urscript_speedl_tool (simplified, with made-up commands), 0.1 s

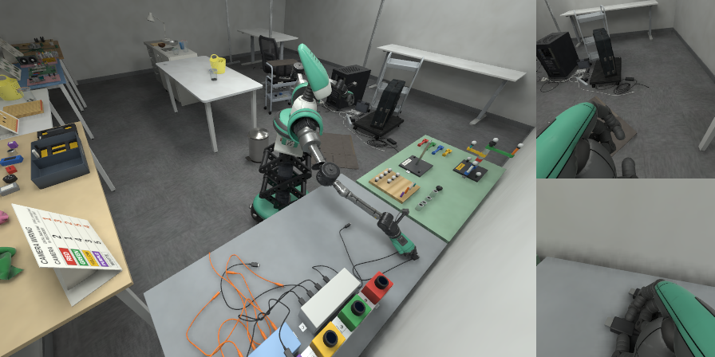R 695 971 577, 43 87 25, 49 0 -87, 8, tips 18 30 106, 18 62 108, 6 43 74, -10 40 66, -21 39 60. L 690 758 1713, 41 88 -26, -54 0 -84, 14, tips 17 -27 107, 17 -68 108, 6 -43 74, -10 -40 66, -21 -39 59. Base. Camera 1748, 2 68 74, 100 -2 0

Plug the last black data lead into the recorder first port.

right: speedl(in_tool([0.000, 0.000, 0.000, 0.00, 0.00, 0.00]), a=5)
right: rq_move(245)
right: set_thumb([-0.001, 0.014, 0.000])
right: set_index([0.000, 0.000, 0.000])
right: set_middle([0.000, 0.000, 0.000])
right: set_ring([0.000, 0.000, 0.000])
right: set_little([0.000, 0.000, 0.000])
left: speedl(in_tool([0.000, 0.000, 0.000, 0.00, 0.00, 0.00]), a=5)
left: rq_move(219)
left: set_thumb([0.000, 0.000, 0.000])
left: set_index([0.000, 0.000, 0.000])
left: set_middle([0.000, 0.000, 0.000])
left: set_ring([0.000, 0.000, 0.000])
left: set_little([0.000, 0.000, 0.000])
set_base([0.000, 0.000, 0.00])
